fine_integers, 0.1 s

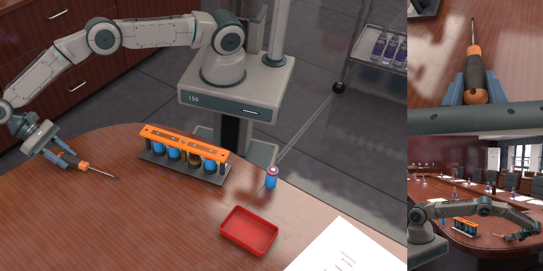R 546 -323 779, 2 80 -59, 100 -3 -1, 33. Camera 1170 320 1682, -67 -23 -71, -33 94 0
54633,-32258,77892,-16904,-16330,-8424,3304

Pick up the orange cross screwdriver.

54688,-32252,79327,-16928,-16319,-8424,3029
